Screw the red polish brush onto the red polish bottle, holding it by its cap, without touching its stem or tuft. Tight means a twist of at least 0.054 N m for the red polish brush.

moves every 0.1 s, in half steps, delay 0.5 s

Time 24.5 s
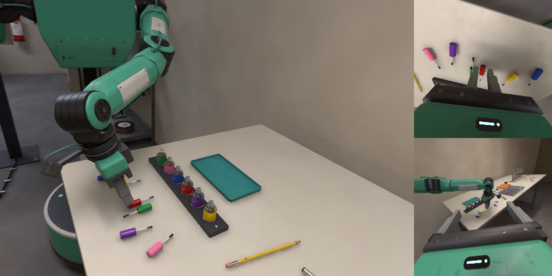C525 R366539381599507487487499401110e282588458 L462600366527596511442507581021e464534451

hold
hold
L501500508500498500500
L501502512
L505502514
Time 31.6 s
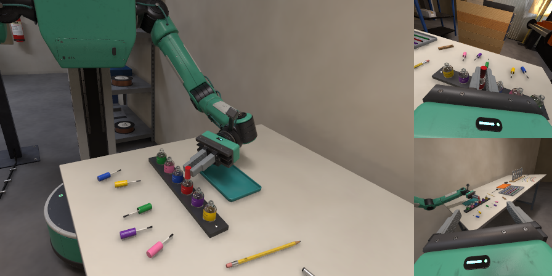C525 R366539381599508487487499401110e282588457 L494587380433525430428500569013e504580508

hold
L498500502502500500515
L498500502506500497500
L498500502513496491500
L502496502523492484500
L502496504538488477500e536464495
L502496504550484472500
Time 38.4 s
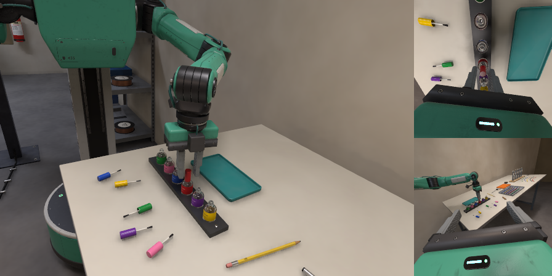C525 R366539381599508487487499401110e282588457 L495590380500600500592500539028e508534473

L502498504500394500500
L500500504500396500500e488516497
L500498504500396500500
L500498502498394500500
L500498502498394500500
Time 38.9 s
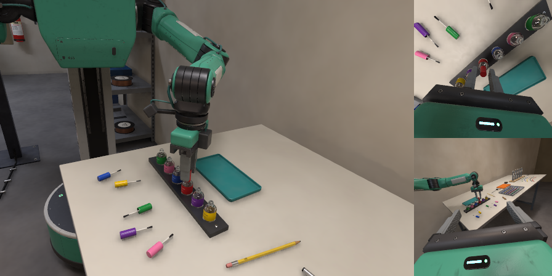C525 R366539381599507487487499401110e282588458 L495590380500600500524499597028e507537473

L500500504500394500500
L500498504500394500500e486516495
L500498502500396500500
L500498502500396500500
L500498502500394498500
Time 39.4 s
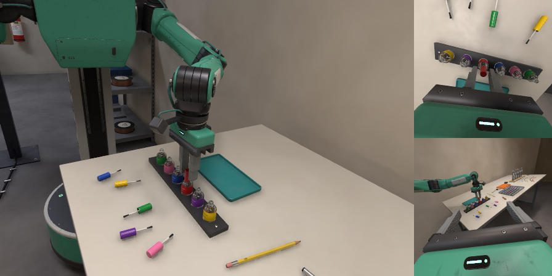C525 R366539381599507487487499401110e282588458 L495590380500600501433500574028e505540473

L500498504500394500500
L500498504498396500500e484522497
L500500504500396500500
L500500502500394500500
L500498502500394498500
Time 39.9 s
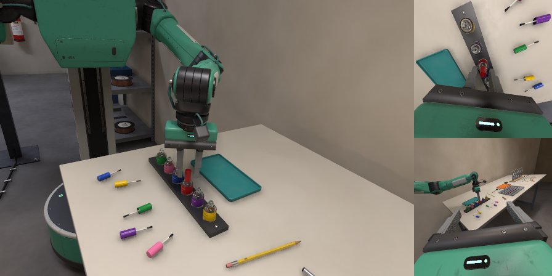C525 R366539381599507487487499401110e282588458 L495590380500600501401500486028e502544473

L500498504500394498500
L500498504500396500500e494500497
L500498504500396500500
L502498502500394500500e500494496
L500500502500398500500
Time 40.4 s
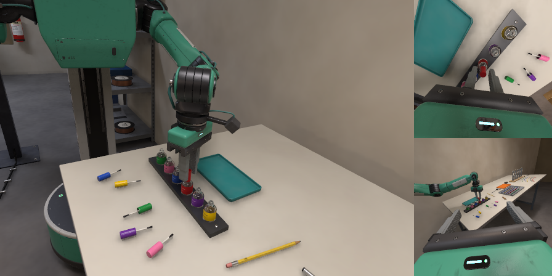C525 R366539381599507487487499401110e282588457 L495590380500600500456500410028e499549472

L502498504500414500500
L500498504500436500500
L500498504500466500500
L500498502
hold
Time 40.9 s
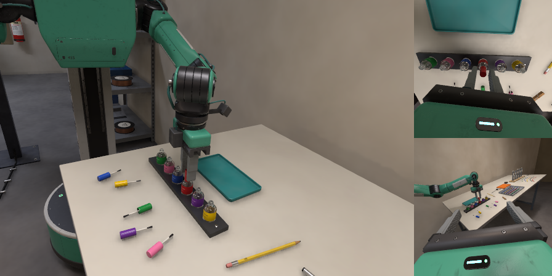C525 R366539381599507487487499401110e282588458 L495590380500600501550500413028e498550472

L500498502498500500500
hold
L500498504500500500500
L500498502500504500482
L500498502500520500500
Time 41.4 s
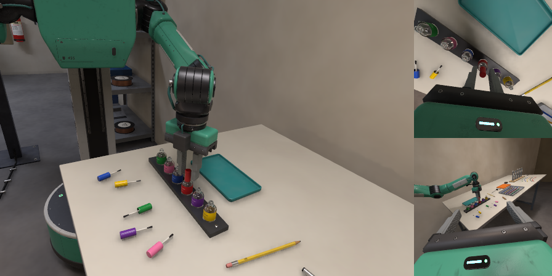C525 R366539381599507487487499401110e282588457 L495591380500600501585500447028e497551472

L500498502500540500500
L500498502500570500500
L500498502500594500496
L500498502500606500505
L500498502500608500500
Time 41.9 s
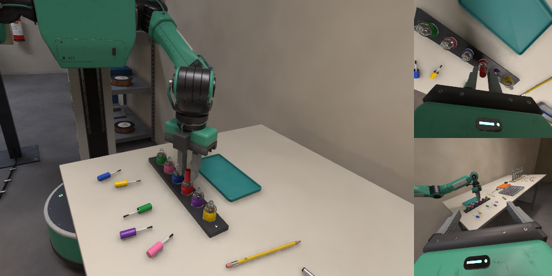C525 R366539381599507487487499401110e282588457 L495591380500600500584500446014e497551472

L500496502500608500500
L500496502500606500500
L500496502500606500500e504486498
L500496502500608500500
L500496502500608500500
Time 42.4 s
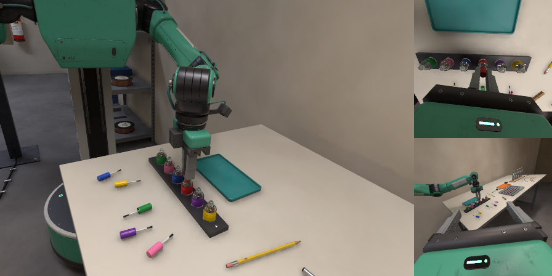C525 R366539381599507487487499401110e282589457 L495591380500600500531500405014e500548473

L500496502500608500500
L500496502500608500500
L500496502500608500500
L500496502500606500500
L500496502500602500500e500492498
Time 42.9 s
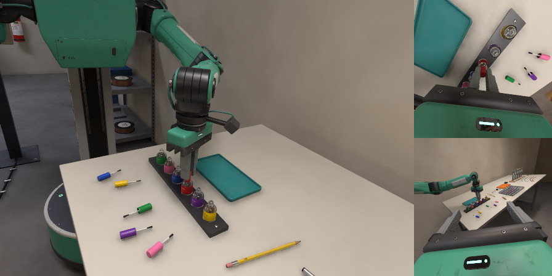C525 R366539381599507487487499401110e282588458 L495591380500600501437500422014e503544473

L502496502498578500500
L502496502498552500500
L502496502500538498500
L500496502500536498500
L500496502500534500500
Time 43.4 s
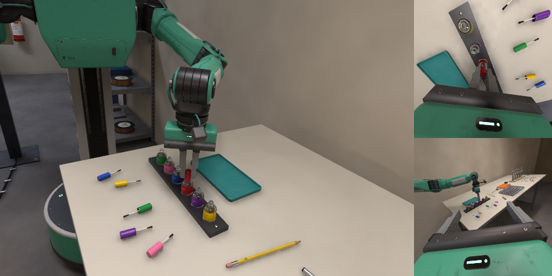C525 R366539381599507487487499401110e282588458 L495591380500600501401500510014e505539473

L500496502498534500500
L502496502498536500500
L502496502500536500500
L502496502500534500500
L502496502498534500500
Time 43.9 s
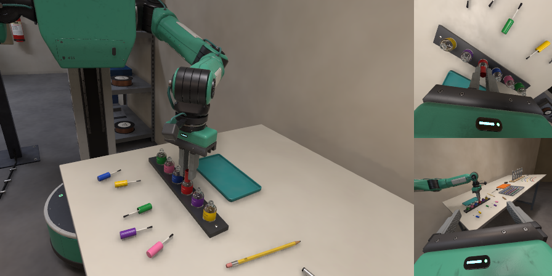C525 R366539381599507487487499401110e282588457 L495591380500600501419500559014e506538473

L502496502498536500500
L502496502500540498500
L502496502500564498500
L502496502498590500500
L502496502498604500500
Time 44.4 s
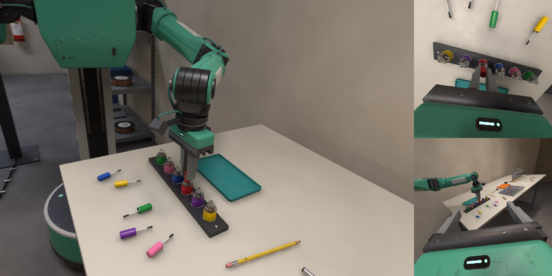C525 R366539381599507487487499401110e282588457 L495591380500600501442499582014e507537473

L502496502500608500500e498492496
L502496502500608500500
L500496502500604500500
L500496502498590500500
L500496502498574500500
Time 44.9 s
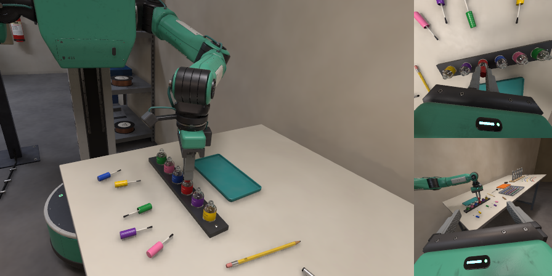C525 R366539381599507487487499401110e282588457 L495591380500600501492499600014e508535473

L502494502500558500500
L500494500500546500500
L500494502500532500500
L500494502498518500500
L500496502498512500500
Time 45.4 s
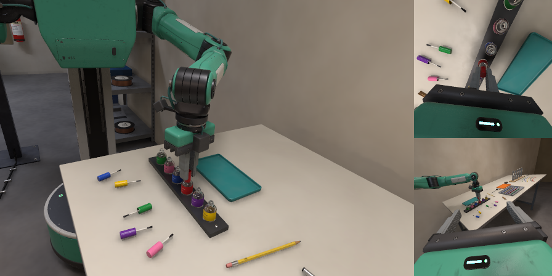C525 R366539381599507487487499401110e282588457 L495591380500600501576500565014e508533473

L500496502500512500500
L500496504500512500500
L500496504500512500500
hold
hold
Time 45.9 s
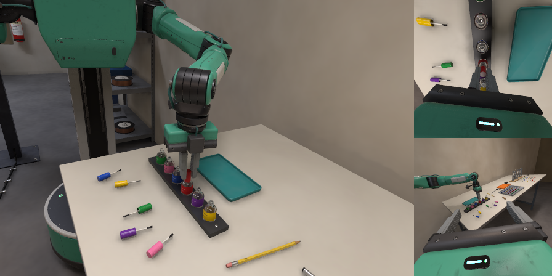C525 R366539381599507487487499401110e282588458 L495591380500600501594500533014e509532473

hold
hold
L500494504
hold
hold
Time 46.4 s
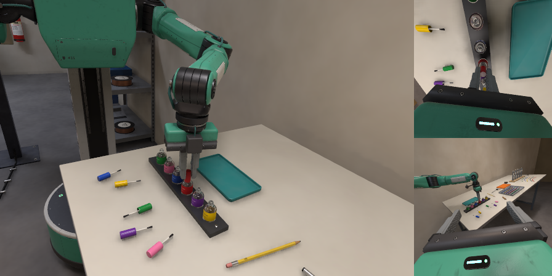C525 R366539381599508487487499401110e282588458 L495591380500600501597500524014e509531473

L501492506500502500516
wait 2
L500498502500500500500
L500490502
L500472504
L499446508492498499526
L497418512482494496500e537482531
L496406524473492492535
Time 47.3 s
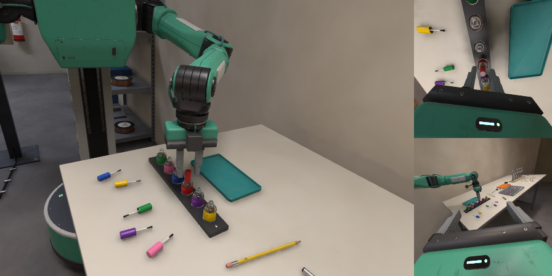C525 R366539381599507487487499401110e282588458 L495590381500600500597500524030e509531473

L491410537467490493500
L488426543469490493500
L488446541475492494500
L491464533482494496500
L494480525488496499500
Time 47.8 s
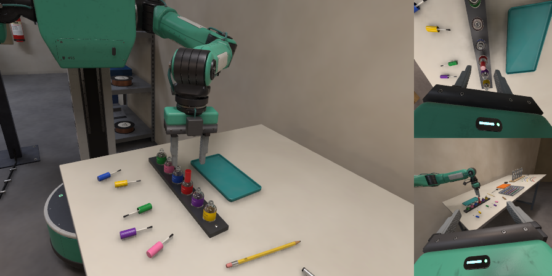C525 R366539381599507487487499401110e282588458 L494580381502600494597500526056e514528476

L495490516494498501500
L499496508498500500500
hold
hold
hold
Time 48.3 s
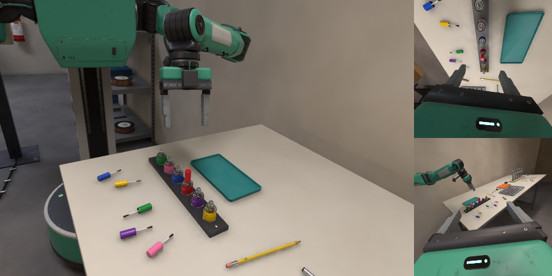C525 R366539381599507487487499401110e282588458 L492563391510595470594501533079e526524491

hold
L500500502
hold
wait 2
L500498502
hold
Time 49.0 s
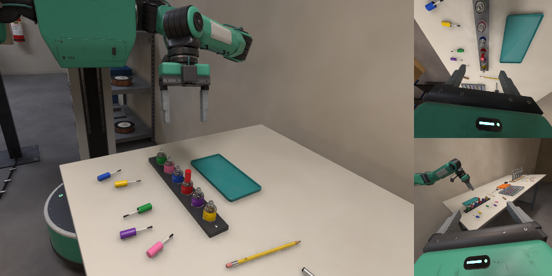C525 R366539381599507487487499401110e282588458 L491562393510594468594502534079e528525493

hold
hold
hold
hold
hold
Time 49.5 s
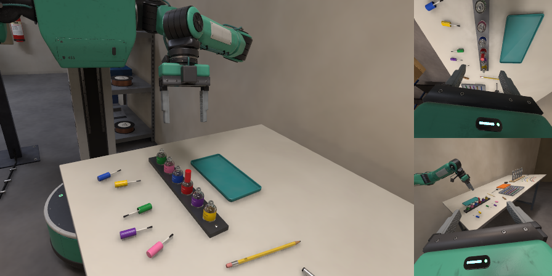C525 R366539381599508487487499401110e282588458 L491562392510594468594502534079e528525493

hold
hold
hold
hold
hold
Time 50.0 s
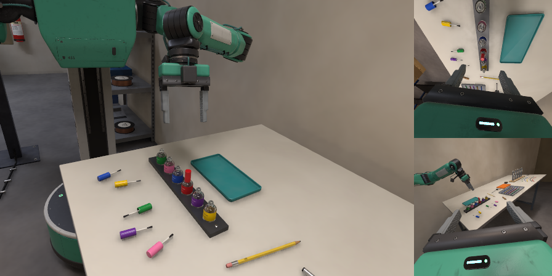C525 R366539381599507487487499401110e282588458 L491562392510594468594502534079e528525493

done
